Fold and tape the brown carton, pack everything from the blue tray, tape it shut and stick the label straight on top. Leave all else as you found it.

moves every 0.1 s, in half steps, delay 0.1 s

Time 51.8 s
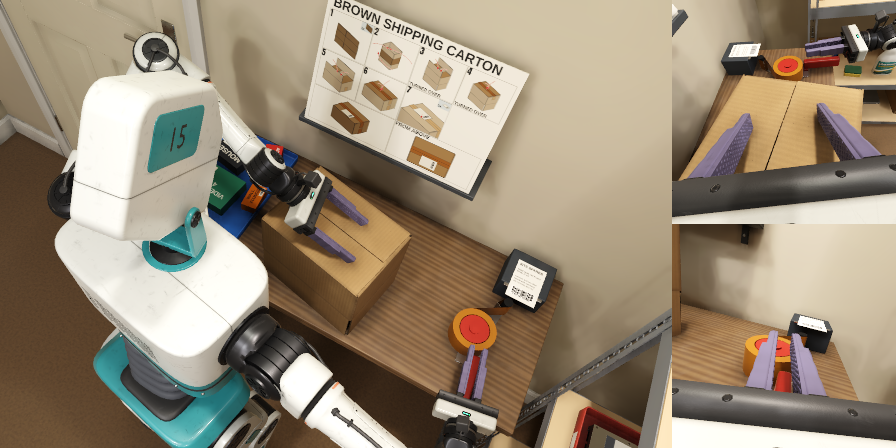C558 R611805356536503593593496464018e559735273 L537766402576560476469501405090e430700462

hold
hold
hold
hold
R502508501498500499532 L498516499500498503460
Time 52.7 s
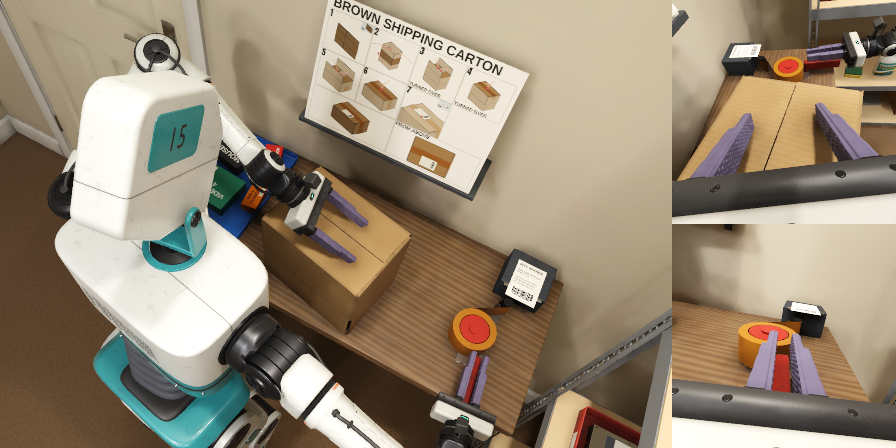C558 R612809355540505592592500460026e558739273 L537766402576560476470501405076e431701463

R500546500e483552499 L497518497
R501544498e488546506
R500532500
R500516503
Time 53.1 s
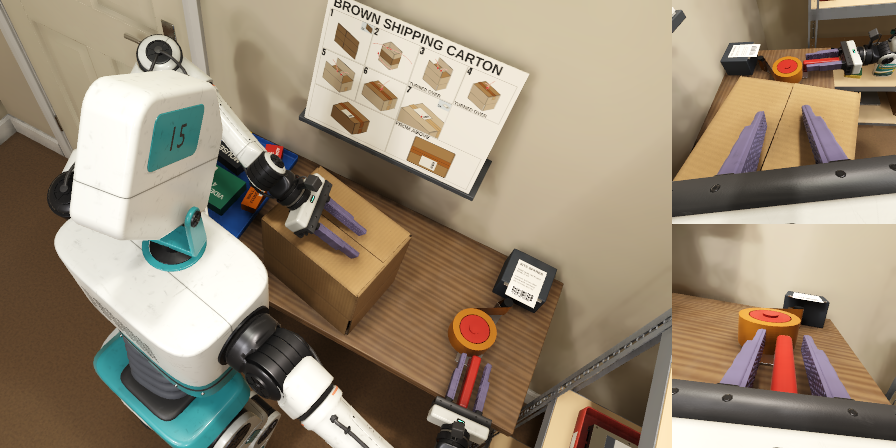C558 R613818355540505592592500460050e556748274 L537766401576560477470500404050e432701462

hold
L497516500
hold
R500502500500500500460
R501502498500500500460
R502502501500500500460
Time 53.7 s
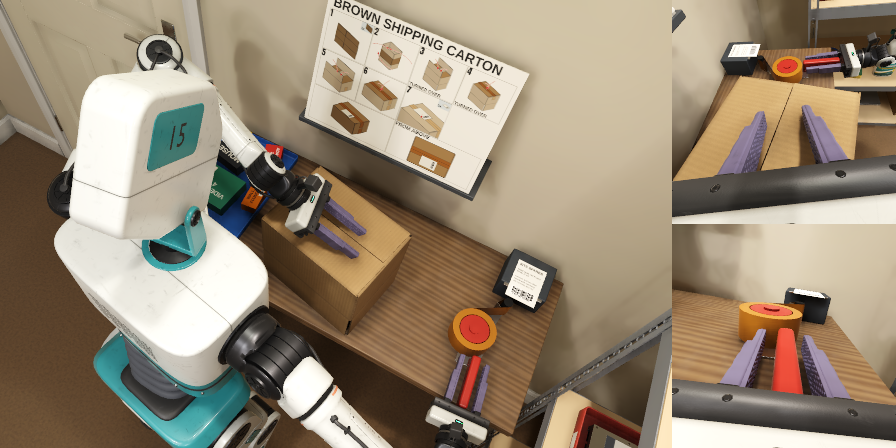C558 R612820355540505592592500460050e555750274 L537766400576560477470500404050e432701462

hold
hold
R500500500502500501471
hold
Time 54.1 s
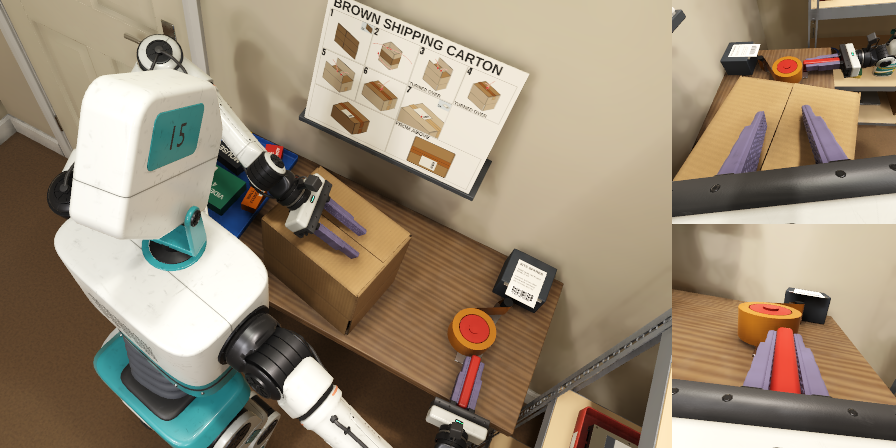C558 R613820355540505592592500460022e555750274 L537766400576560477470500404050e432701462

R500500500500500500500
R497496500500498500500
R483472502502486504500
R470446512506470508500
R467442543503456513500
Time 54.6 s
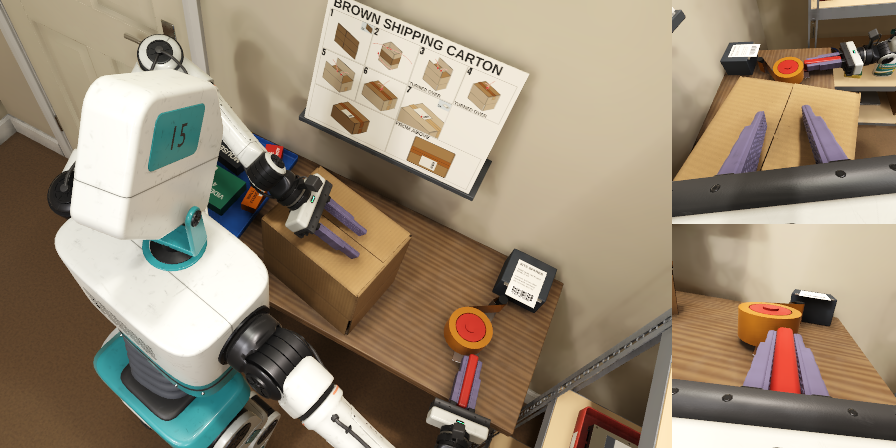C558 R610816355533506594594502467022e556748274 L537766400576560477470500404050e432701462

R471456577496450517500
R492454599486456517500
R506444610478466518500
R514428609473476517500
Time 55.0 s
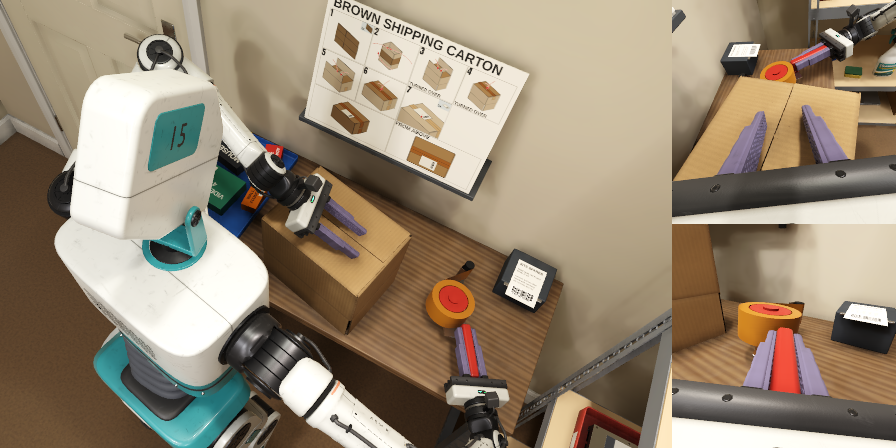C558 R605806373496517598599514502022e560743278 L537766400576561477471500404050e432701462

R514418604472482516500
R508406594469488516500
R501398581466492516500
R491388562463498517500
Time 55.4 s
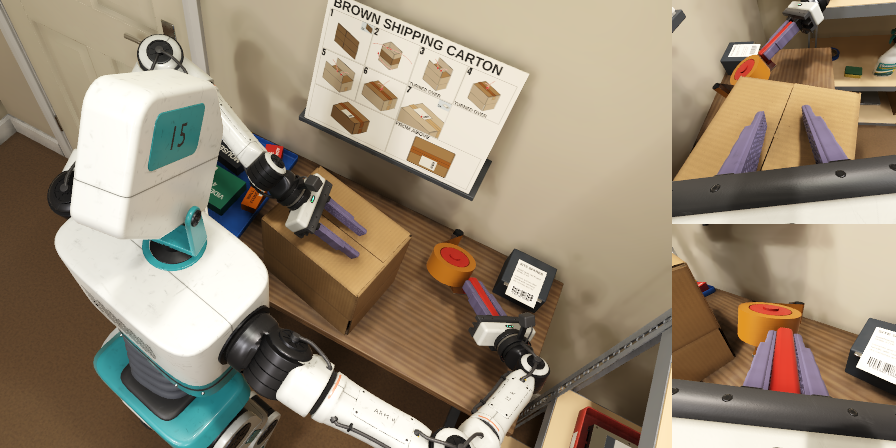C558 R607788394479542588596527510022e566739286 L537766401576561477471500404050e432701462

R481380546462506515500
R467376528463512514500
R459376513465514515500
R453378503465516515500
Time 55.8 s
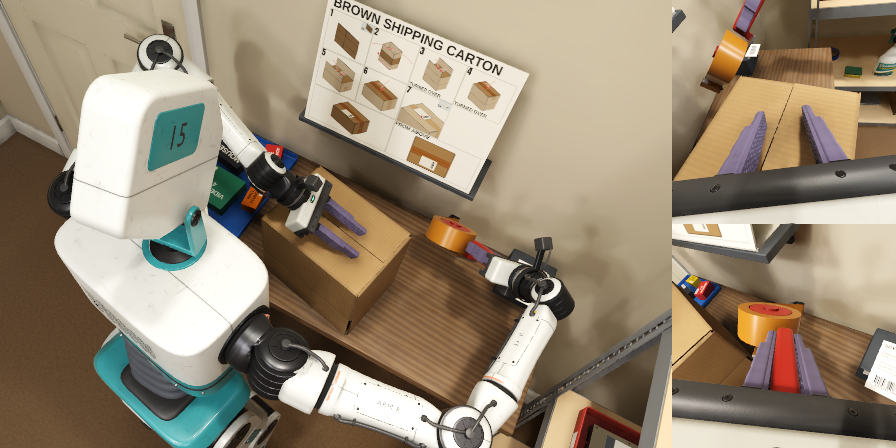C558 R601763402477566571593538495022e571731294 L537766400576560477470500404050e432701462

R447380498464520512500
R437382495466520511500e508444548
R430382494467520512500e505436558
R423386499470520512500e500436564
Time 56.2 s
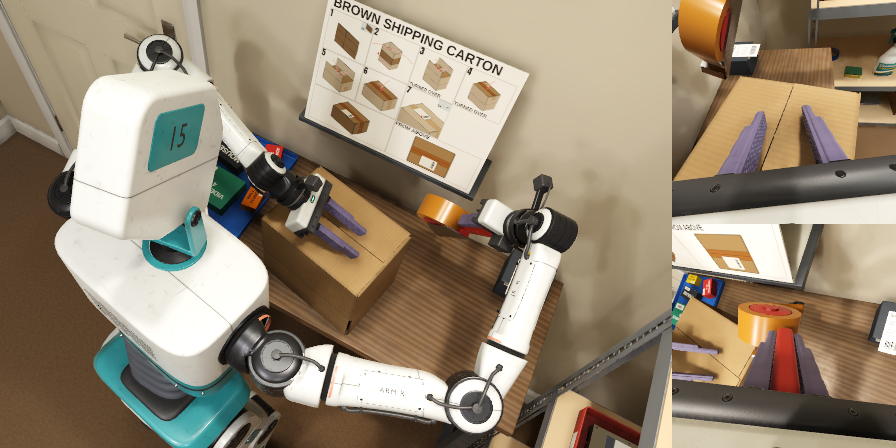C558 R589737401481583552587539470022e574720305 L537766400576560477470500404050e432701462

R418390506471520510500e492428571
R408398518474516510500e480416572
R398410533478514511500e469406567
R392426551484512510500e460410562
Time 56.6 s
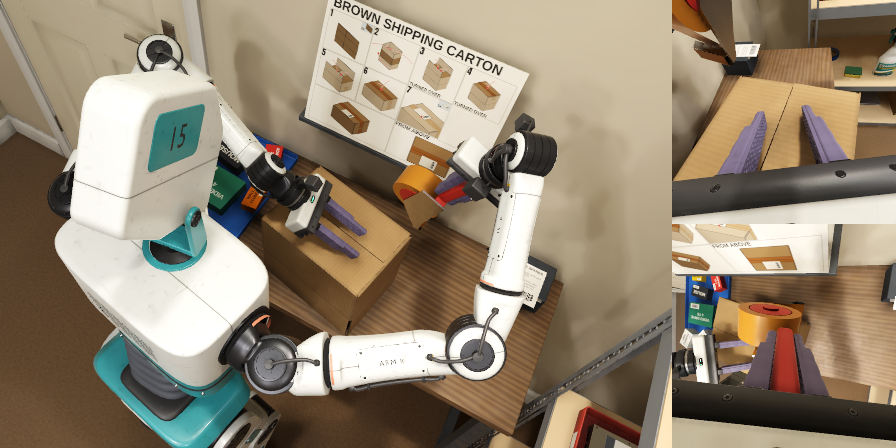C558 R570714403481592534579535450022e572702321 L537766400576561477470500404050e432701462

R389444564489510507500e455424564
R389464577493506505500e455446571
R388478587498504506500e455464577
R388494590499502504500e453474580
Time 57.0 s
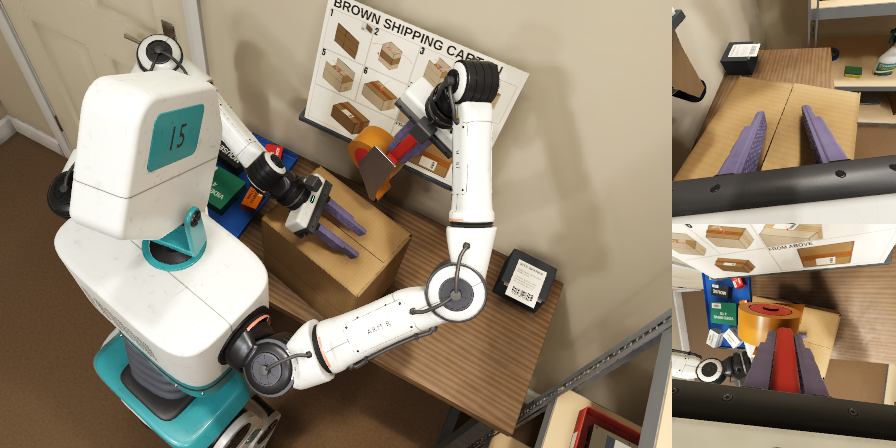C558 R545704418479594527574534441022e562685337 L537766400576561477470500404050e432701462

R390506588497500503500e447482581
R391520584496500499500e442486581
R390532578494500498500e436492582
R389544567490498497500e430498580
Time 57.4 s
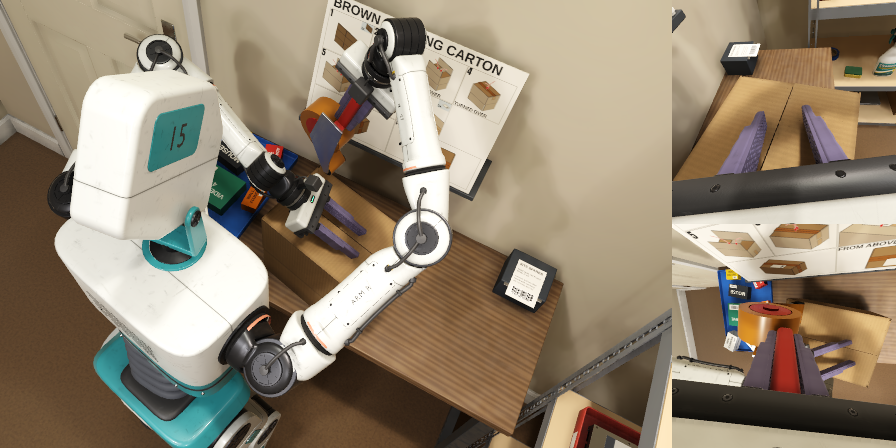C558 R520706437479595524573531440022e550680356 L537766401576561477470500404050e432701462

R389556554487498494500e423504576
R395572531482500490500
R408586505477502487500
R438594491477502487500
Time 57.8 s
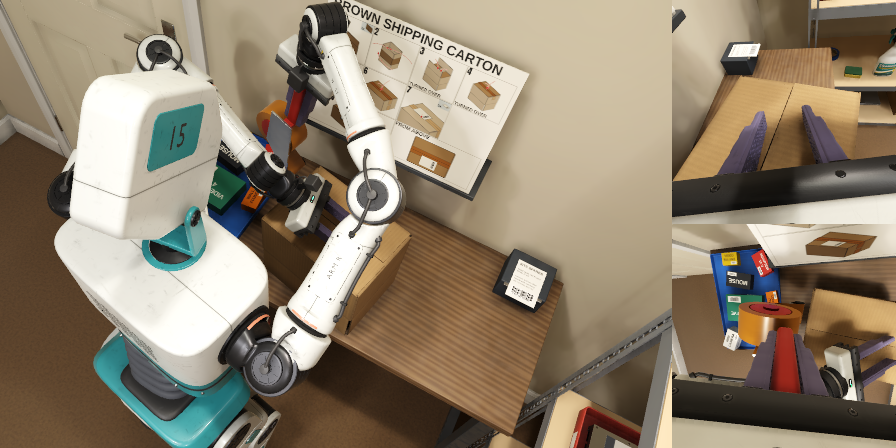C558 R496721447486598510575518437022e533681373 L537766401576560477471500404050e432701462

R469588485483500489500
R489554488491500495500
hold
hold
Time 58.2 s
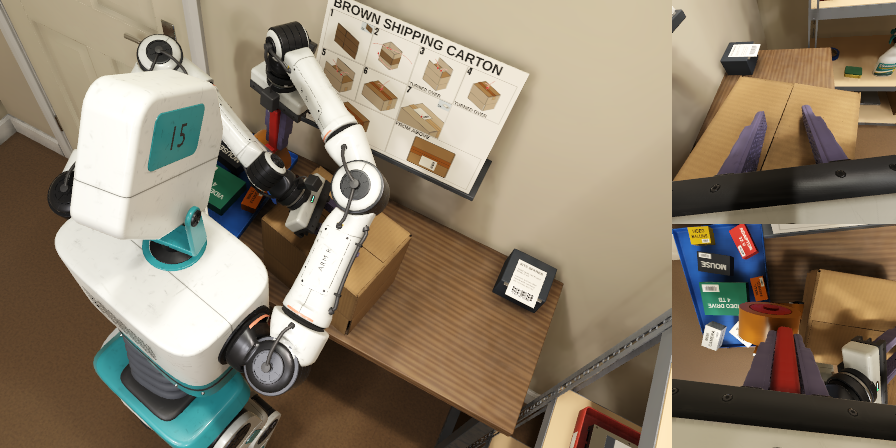C558 R489736445493600499576505435022e527686380 L537766401576560477470500404050e432701462

hold
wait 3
R503498503
hold
hold
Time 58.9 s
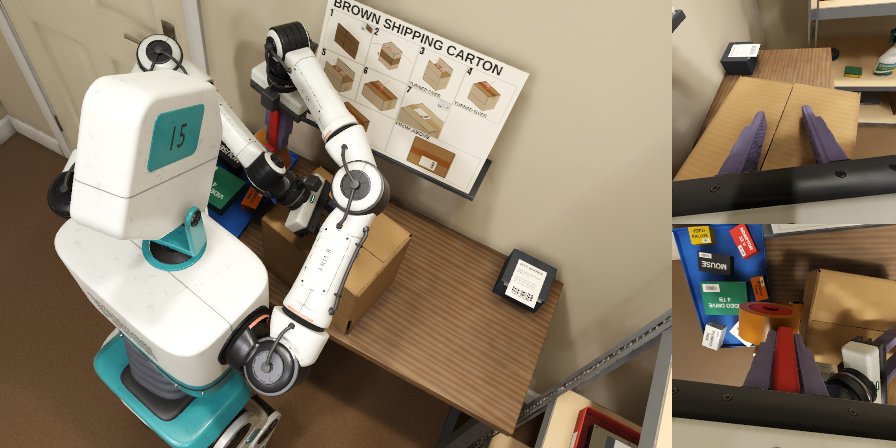C558 R489736445492600500576505435022e527686380 L537766400576560477470500404050e432701462

hold
R518502481500496500500 L497520500
R532504467500494500500 L497522500
R527488473502496501500
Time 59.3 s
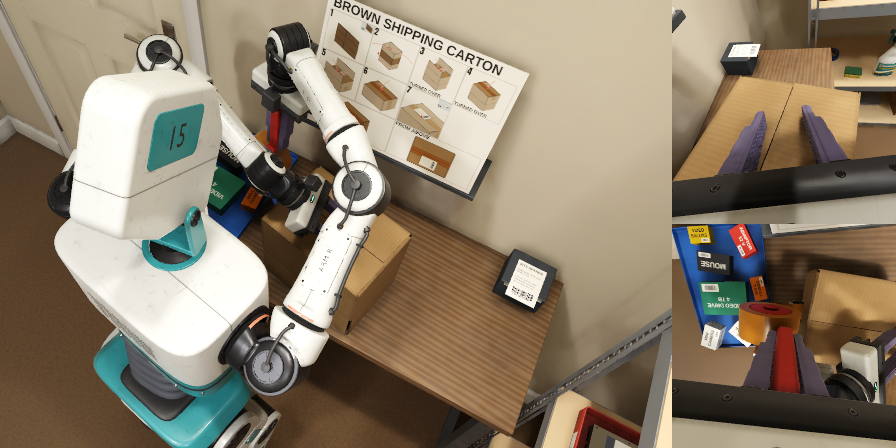C558 R491736443493600499576505436022e529686379 L537766401576560477470500404050e432701462

R520470485
R513460490
R507460495
R507464495
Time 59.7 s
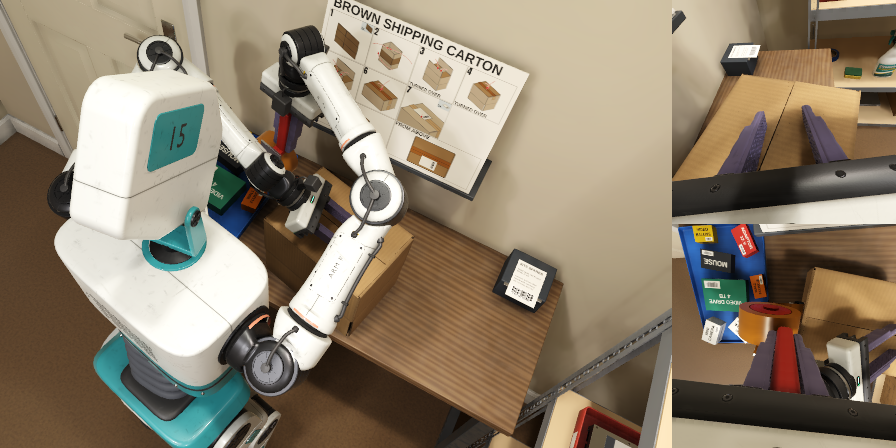C558 R493731440490599502577509437022e534684374 L537766400577560476470500404050e432702462

R505468497
R503468500498500499500 L494520498
R504466498502500504500 L491518495
R516468490508500509500 L491518495
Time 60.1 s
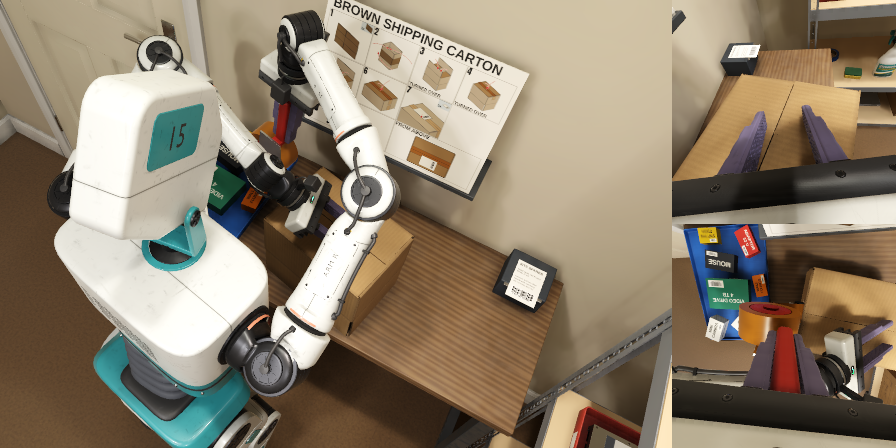C558 R493724440490599502577509437022e531682375 L537766400576560476470500404050e432702462

R530478478511500514500 L491518495
R543496466513500519500 L494518495
R550512461516500521500 L494518495
R550514461516500521500 L481518482
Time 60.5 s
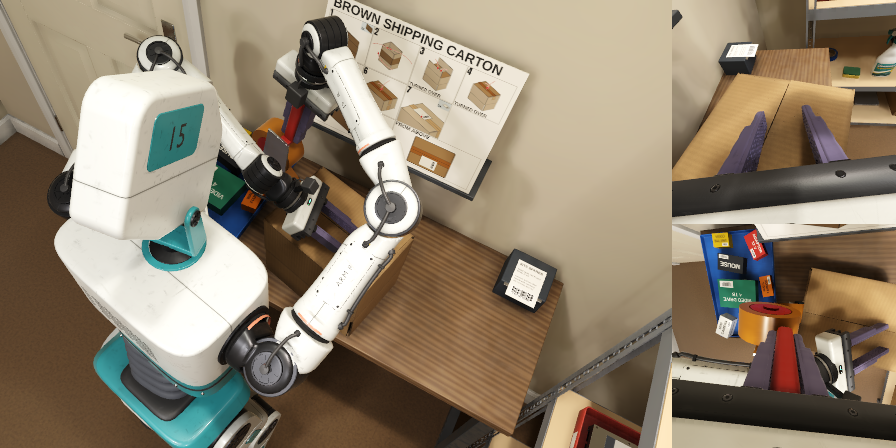C558 R499720436481598510576521438022e543682366 L536766399576560476470500404050e432702463

R550514461514500521500 L467518465
R552516458512502517500 L457518455502498504500e512518502
R559518453510502516500 L457518455e515510497
R569522443510502516500 L468518466
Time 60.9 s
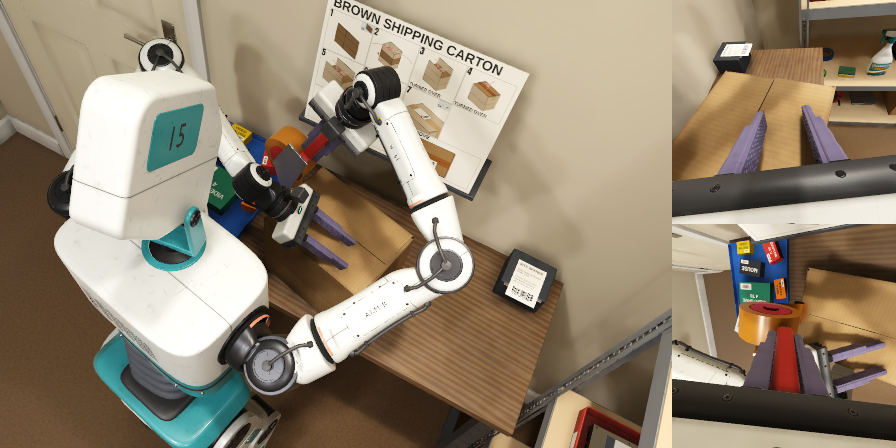C558 R509722427464590525569544443022e562692347 L530766392577560477471500404050e432705463

R581524432512502517500e548558387 L481518482
R596528420513500519500e537564373 L489518494
R607530412513500519500e521568370
R609530411512500517500e503558379
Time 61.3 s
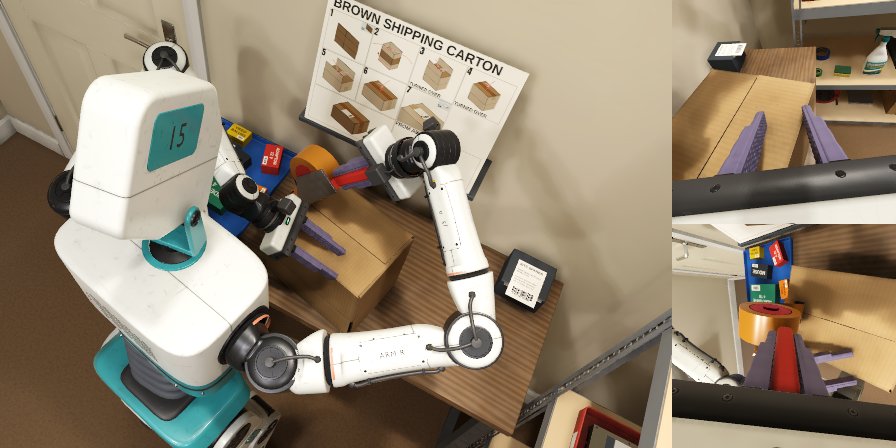C558 R526726412450578537560562449022e573707321 L526766387577560478471501404050e434705463

R603528414510498513500
R601526417508498509500
R598526420506500508500
R598526420507500511500 L497516500
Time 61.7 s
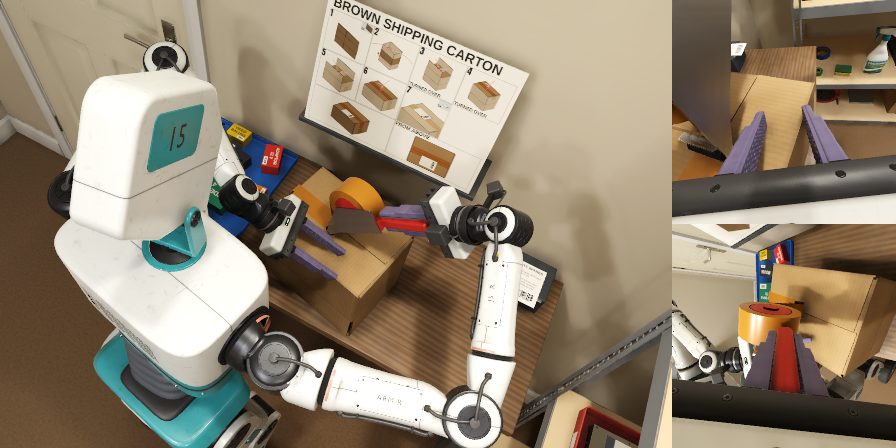C558 R549730393440565546550576458022e571718297 L525766387577560478471502404050e434705463

R597526422506500508500
R589520428505500504500
R577516437500500503500
R564514449499500502500 L496518502
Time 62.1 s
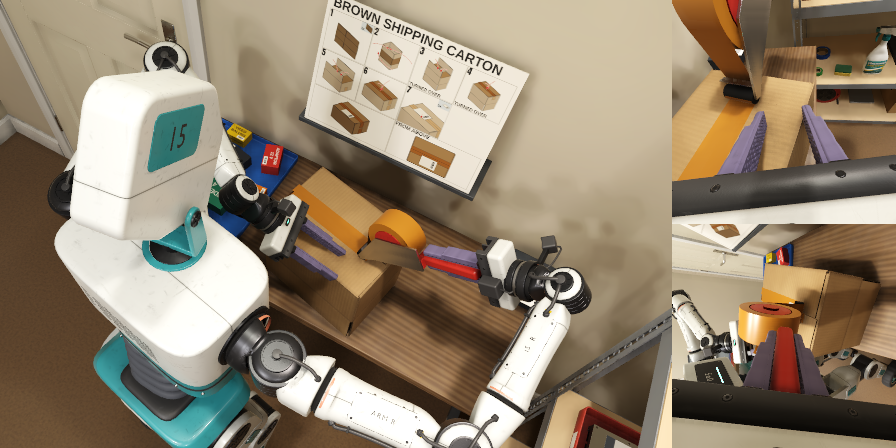C558 R569734376434555551542583464022e568722287 L526766387577560478471502404050e434705462

R550512461498500499500
R532516477 L496520502
R515522491
R495520509
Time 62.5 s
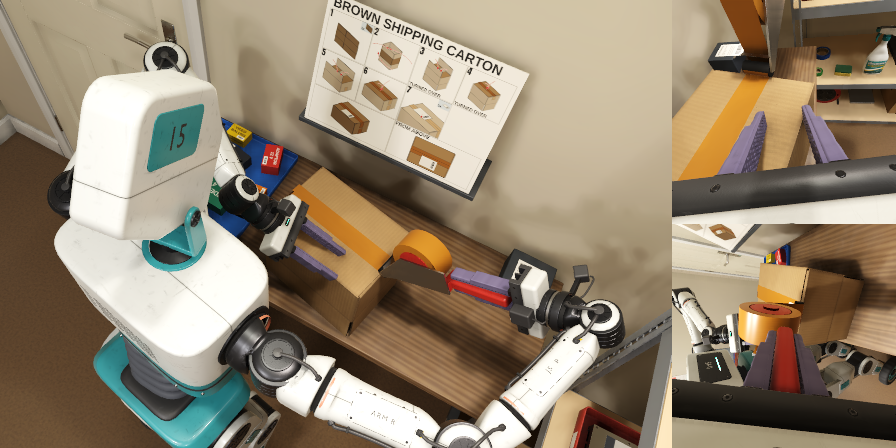C558 R580737366433553552540585465022e568723287 L526766387577560478471502404050e434705462

R482512519
R485514516
R490520512
R492526509
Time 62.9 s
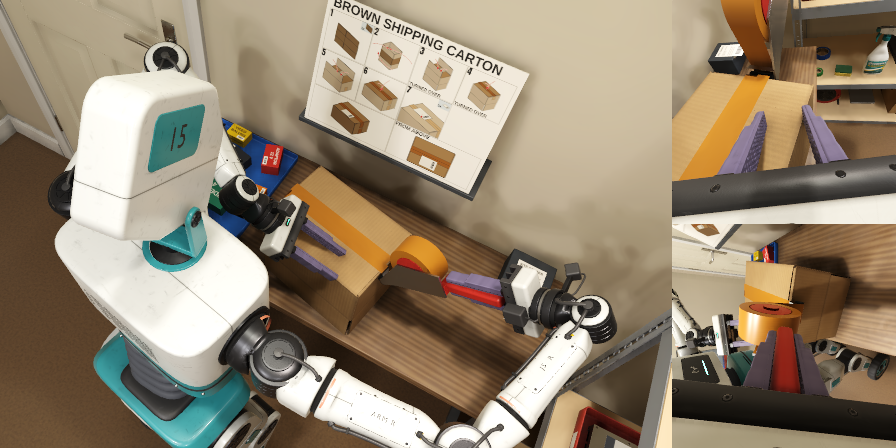C558 R578742367435558550544581462022e568723286 L526766387577560478471503404050e434706463

R491526511503500505500 L494520501
R489522514503500503500
R485514516500498500500
R475490524492498491500
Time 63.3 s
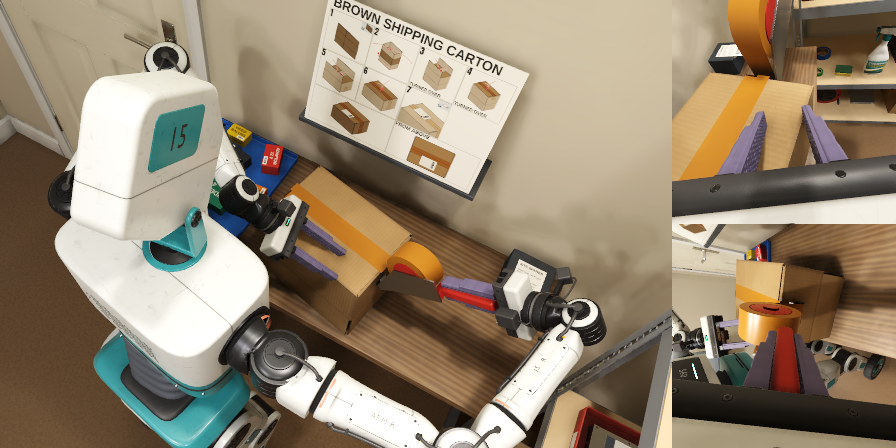C558 R578748368437560549546580461022e567724285 L526767387577560478471503404050e434706462

R464466535484500482500
R454458540479500475500e512474533
R462460534481500476500
R509472495495500496500 L496518502
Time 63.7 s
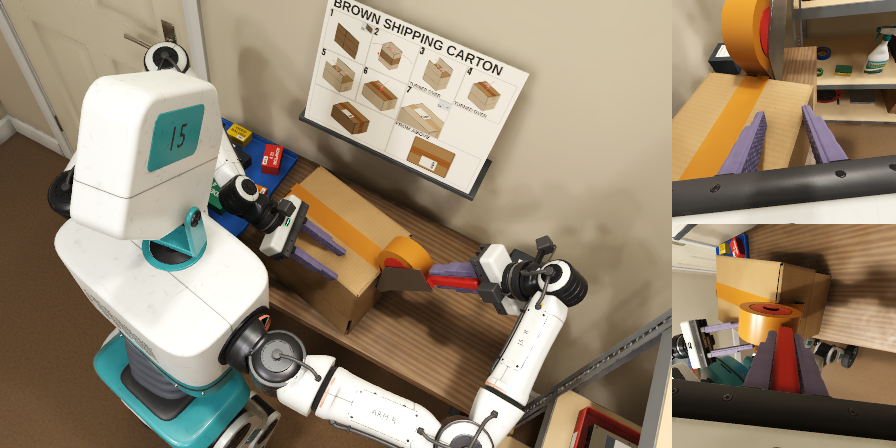C558 R571744374449577537559563450022e569721289 L526767387577560478471503404050e434706462

R557484456511500514500 L496516502
R554494456511502514500
hold
R499498502 L493516502
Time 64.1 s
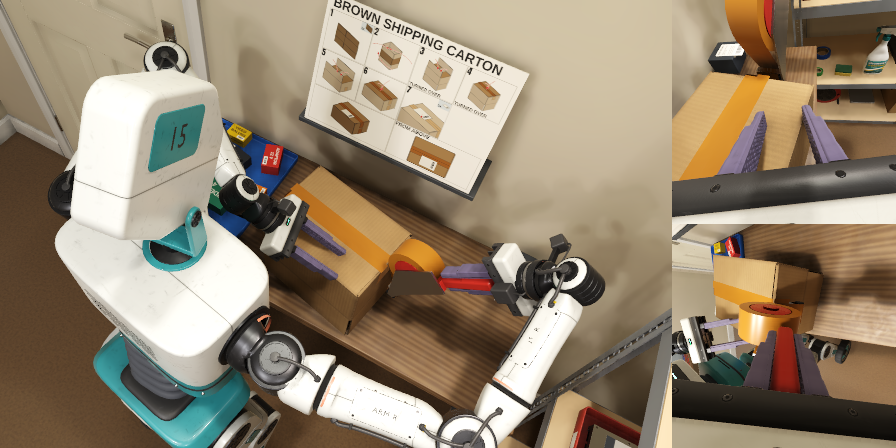C558 R578740368448576538558564450022e569720290 L526766387577560478471502404050e434705462

hold
R507502501503498503500 L495512503496500505540
R535522508513494503500 L478490524492502506540
R562544519520490501500 L462466547489504507540e412452516
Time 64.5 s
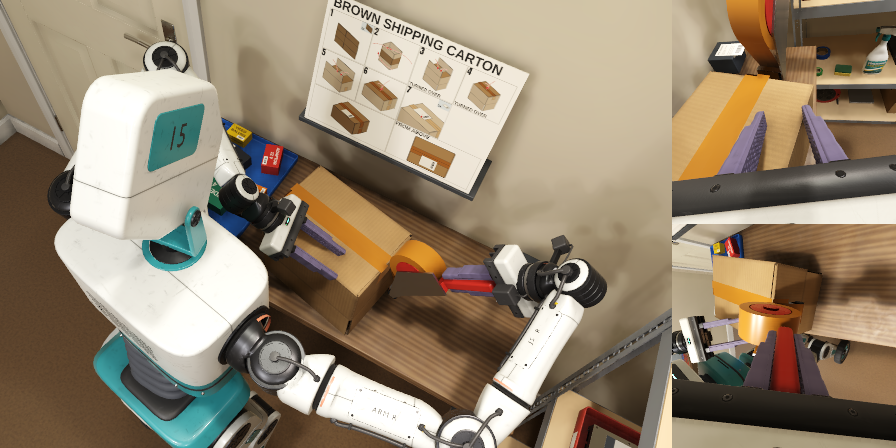C558 R578741368448577538559564450022e569720290 L525766387577560478471502404050e434705463

R558554527522492495500 L462458557488504506540
R542554531524494489500 L465470556485504506538
R536554532526496487500 L469476554485504506500
R533552532526496490500 L473478555486504504500
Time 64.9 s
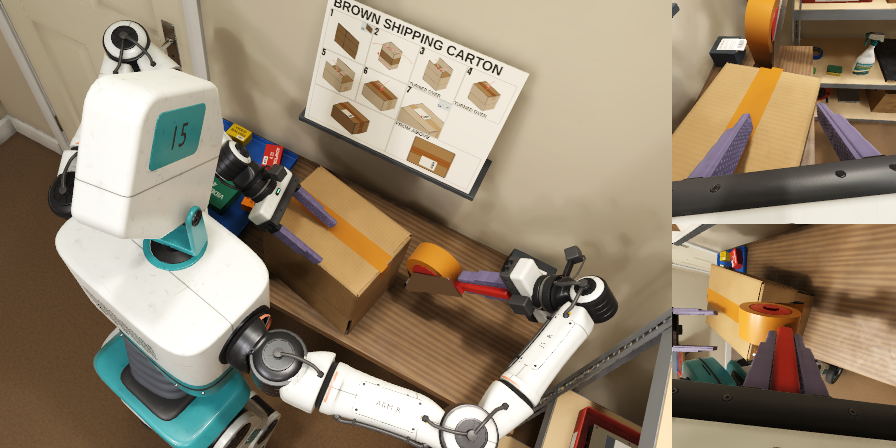C558 R590752374449572546564568465022e571723293 L518760399573561470468492406090e413696466

R529550531524496489500 L476482555485502503500e428512506
R523548529523498488500 L476486552483500505500e431568524
R520546529523498488500 L471490551482500506500
R522550530527498486500 L469492557479500506500
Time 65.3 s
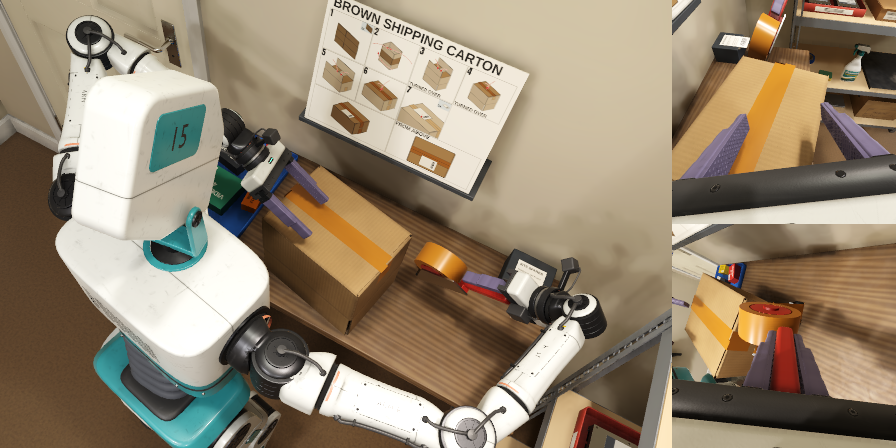C558 R596764381454567558571567479022e570726293 L512755411571559462468479408100e397699467

R528572538536498481500 L458494574466496511500
R530592542547500474500 L444498588451490516500
R525596533554502469500 L439510584441482522500
R520592514555506467500 L445520568436476528500
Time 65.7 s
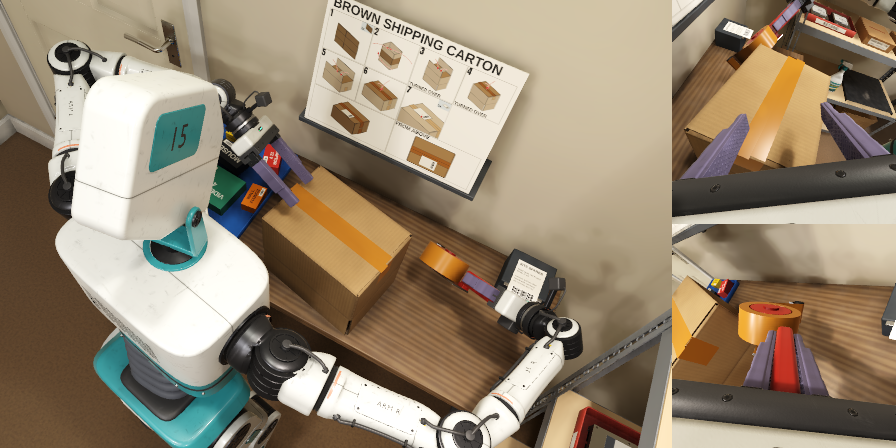C558 R602780389463556575581558497022e569732291 L503754428568553450475453415100e382716468

R514584489552510468500 L456530552434472531500
R508576468549512468500e482536480 L464540538434470534500
R500564443548518467500 L472546529434470539500
R495554424545524467500 L478550521435470542500
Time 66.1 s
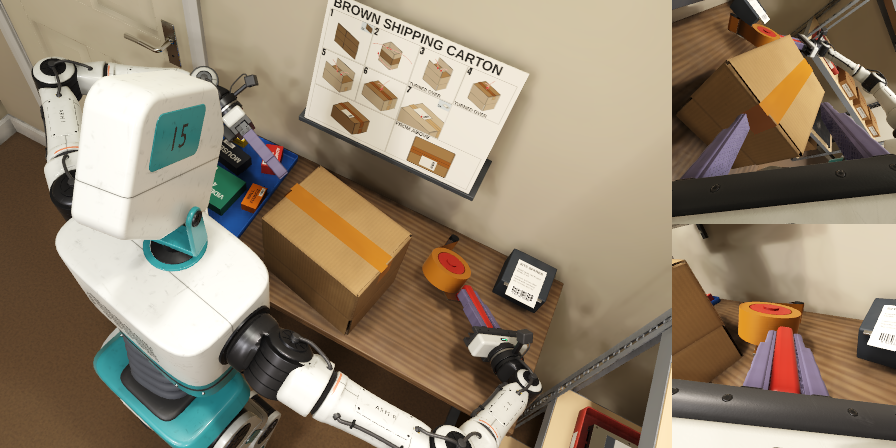C558 R606799388481529594594534509022e566741287 L493760440569541441505415447100e373724466

R496542407535532469500 L486552514433470544500
R499528403527534473500 L491554511433472544500
R503516414515536479500 L495552506435474545500e513508506
R507510431507534485500 L499550502435474548500
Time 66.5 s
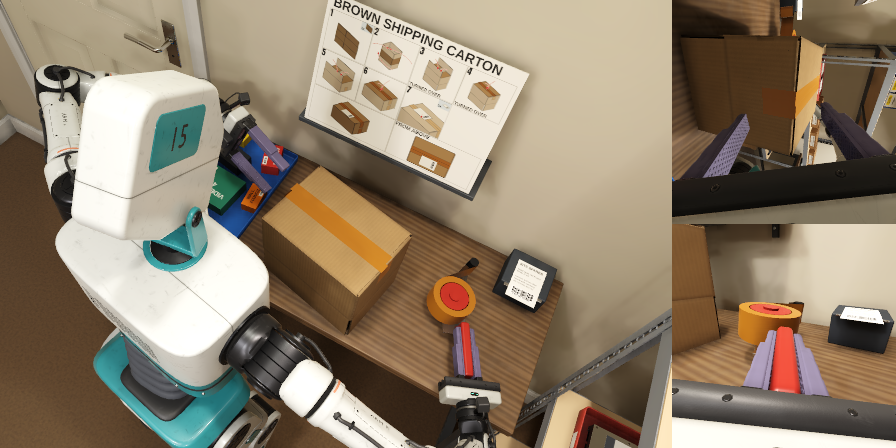C558 R605810368508504600599510491022e560747279 L489771444570533437542409500100e373729466

R510506446500528490500 L503548500435474548500
R510510459497524495500 L508548496435474548500
R510516469497520497500 L511544493437476549500
R506522479498514499500 L512540492437478549500
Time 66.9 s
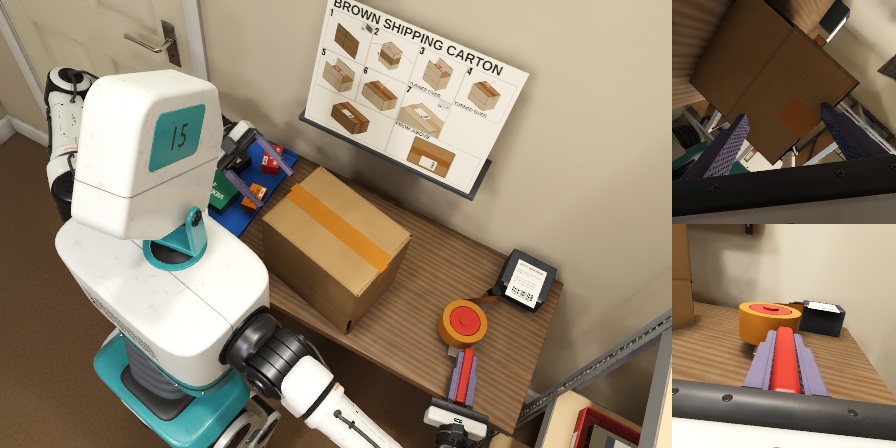C558 R607813355533503594595502467022e558743274 L490782444572527436566443550100e377731467

R504524488500508500500 L512534492442478546500
R501522496 L510528490453482539500e521500506
R498514499 L507516495474490523500e516494505
L503504500492496506500
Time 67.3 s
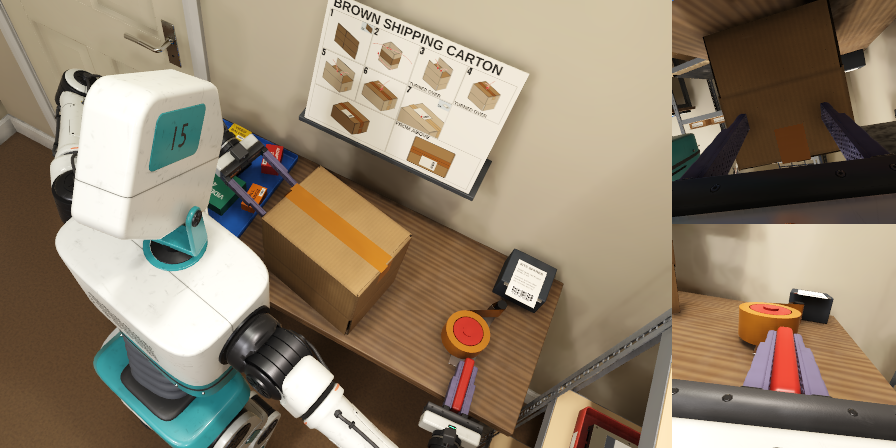C558 R608819352539505592592501461022e557746274 L493790442573525436567495574100e382733468

R500500500500502500500
hold
hold
R500500500499500502540
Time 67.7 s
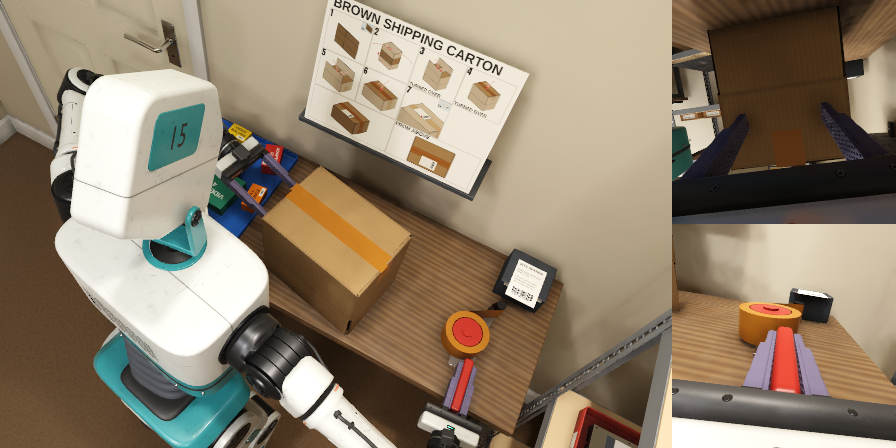C558 R608820352540504592592500460022e557747274 L493790442573524437565500576100e383733469

R500500500499500502540
R500500500500500500540
R500502500500500500540
R500502500499500502540
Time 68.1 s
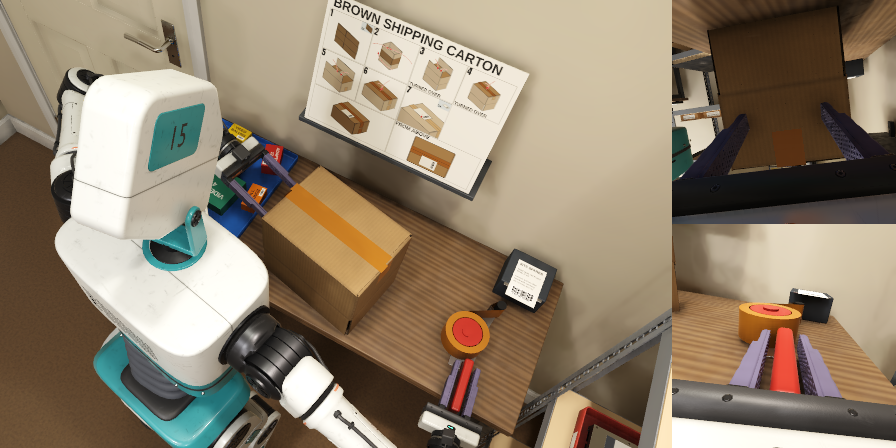C558 R608819352540505592592500460049e557747274 L493790442573524437565500576100e383733469

R500500500499500502538
hold
hold
hold
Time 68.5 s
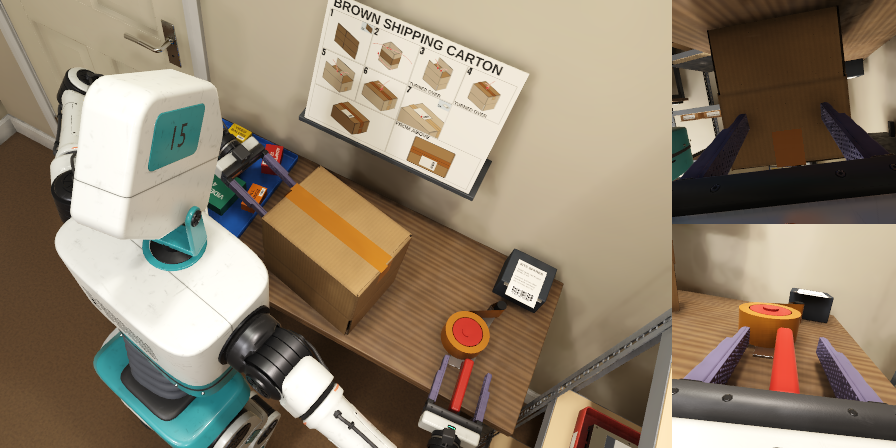C558 R608819352540505592592500460100e557746274 L493790442573524437566500576100e383733469

hold
R497494500502498501500
R490460497509490505500
R478424495516478513500
R460408498527458524500
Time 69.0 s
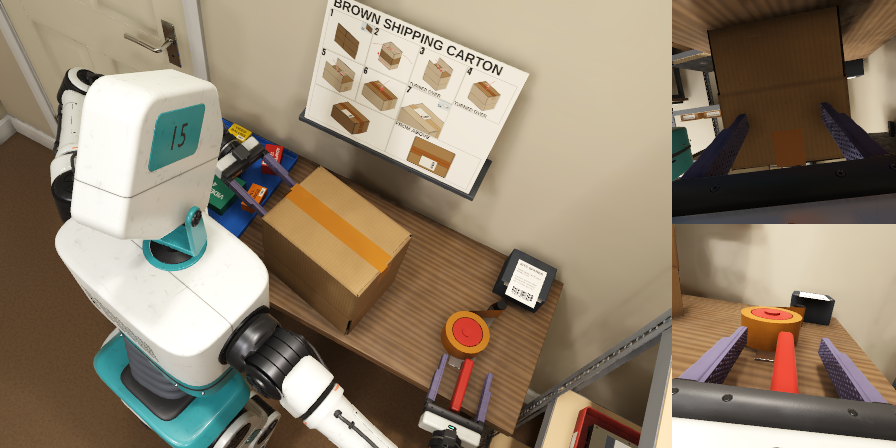C558 R607816352537503593593503463100e557744274 L493790442573524437566500576100e383733469

R445408501535442536500
R439420515532436549500
R439432530522434559500
R448446551501442565500
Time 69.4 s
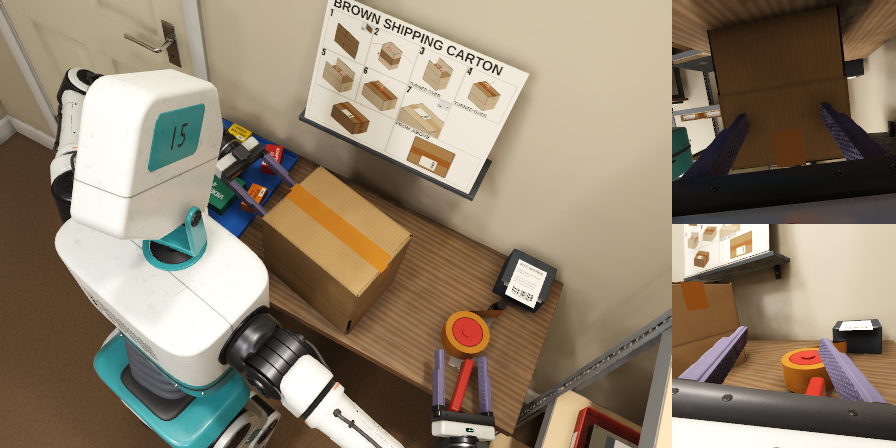C558 R596796353500486599594533504100e559741275 L493790442573524437566500576100e383733469

R457460566483448569500
R463472571469456570500
R470484568456464570500
R474490561446468570500
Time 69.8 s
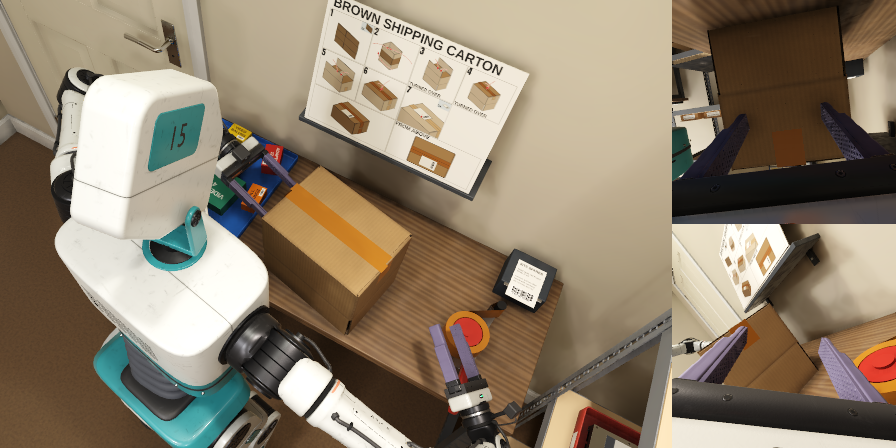C558 R586787366469486594557576531100e561742279 L493790442573524437566500576100e383733469

R474494554440472570500
R476498542439476569500
R475500534439480569500
R473502527436484569500e514498527
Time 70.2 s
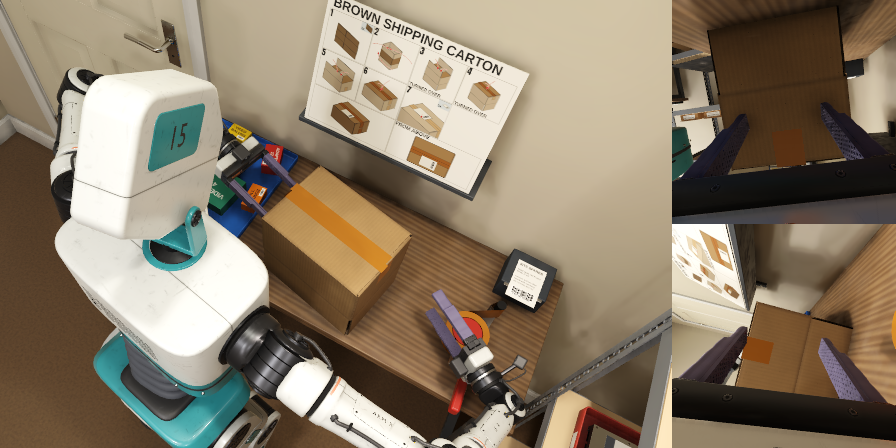C558 R580785378451503587504600499100e564741282 L493790442573524437566500576100e383733469

R470502522433486569500
R468504518432490568500
R460508514431492565500
R453510511430496561500
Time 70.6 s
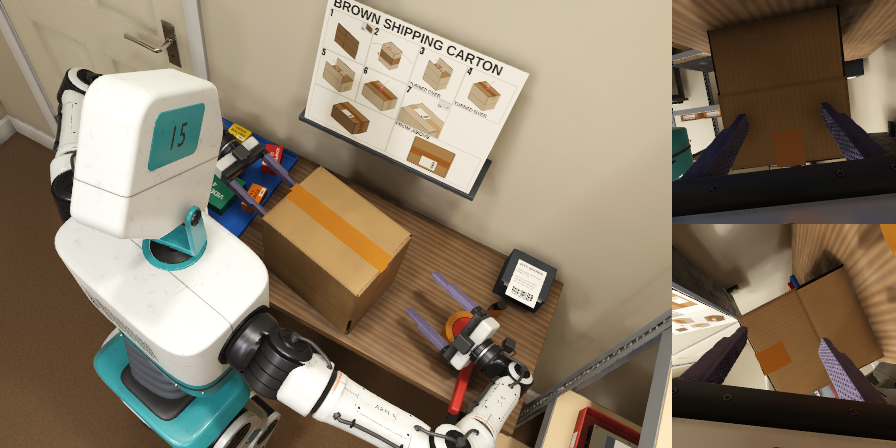C558 R574786383437514576458576451100e567741288 L493790442573524437565500576100e383732469

R447514508428500557500
R444516506433504551500
R448516504443504539500
R469510500467502522500
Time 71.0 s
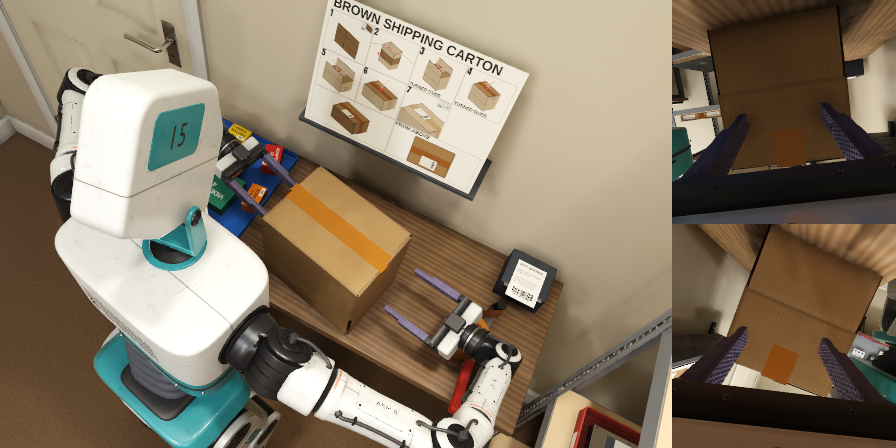C558 R562789386428521566436518425100e567740290 L493790442573524437566500576100e383732469

R490502500489502507500
hold
hold
R488500511 L512500489
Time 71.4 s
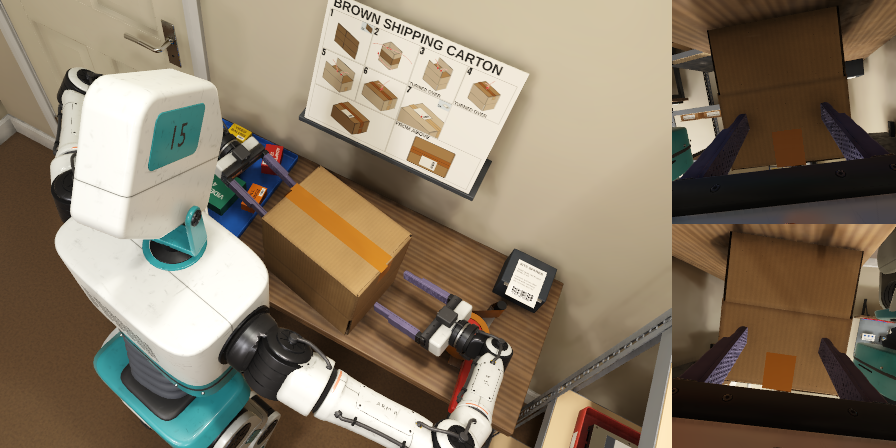C558 R558790386427524564434500425100e567739289 L493790442573524437566500576100e383732469

R478500521 L525500479
R475500521 L525500479
R482500516 L518500484
R486500511 L514500489
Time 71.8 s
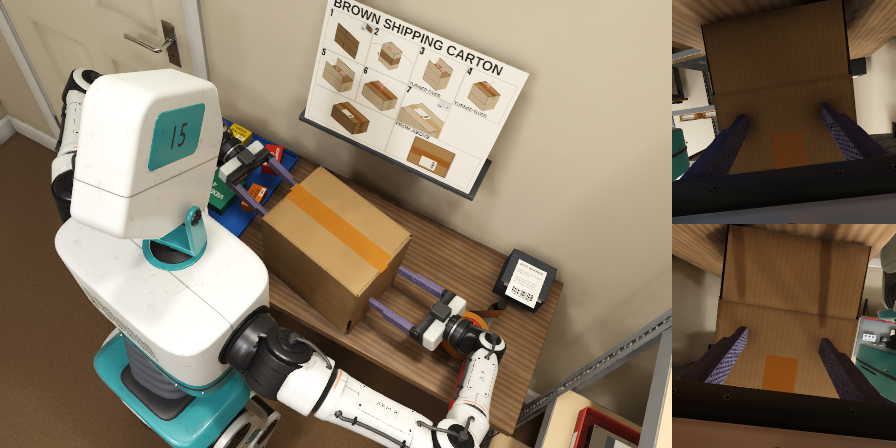C558 R554790389427524564434500425100e567740290 L497790439573524436566500575100e385733469

R491498508 L509496489
R492482509504500498500 L506482487503504497500
R492464509509500495500 L504464485506504492500
R488456508524500486500 L500454484516502480500
